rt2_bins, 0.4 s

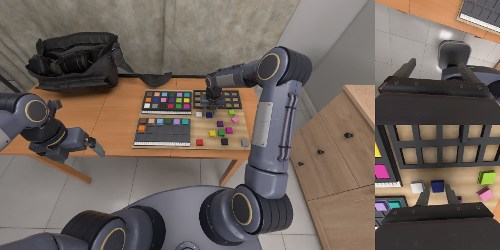R 541 -218 39, 0 0 -100, -14 -99 0, 40. L 288 277 252, 0 0 -100, 0 -100 0, 110. Base. Camera 42 -12 717, 54 -9 -83, -17 -99 0

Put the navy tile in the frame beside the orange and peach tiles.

0 128 127 123 128 128 128 163 128 128 128 128 128 128 0 128 128 128
